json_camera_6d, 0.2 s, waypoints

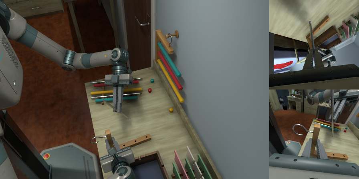R -110 237 1034, -30 -31 90, 93 -31 20, 19. L -80 96 1067, -4 100 -9, 92 0 -40, 9. Base. Camera 1029, -6 -67 -74
{"right": {"position": [-0.110, 0.237, 1.034], "rotation": [-0.213, -0.902, -0.376, 0.930, -0.305, 0.204], "gripper": 0.019}, "left": {"position": [-0.080, 0.096, 1.067], "rotation": [0.399, 0.095, 0.912, 0.916, -0.003, -0.401], "gripper": 0.009}, "base": [0.000, 0.000, 0.000]}

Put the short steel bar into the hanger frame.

{"right": {"position": [-0.110, 0.238, 1.035], "rotation": [-0.213, -0.904, -0.371, 0.930, -0.304, 0.206], "gripper": 0.000}, "left": {"position": [-0.073, 0.121, 1.038], "rotation": [0.250, 0.219, 0.943, 0.968, -0.054, -0.244], "gripper": 0.000}, "base": [0.000, 0.000, 0.000]}
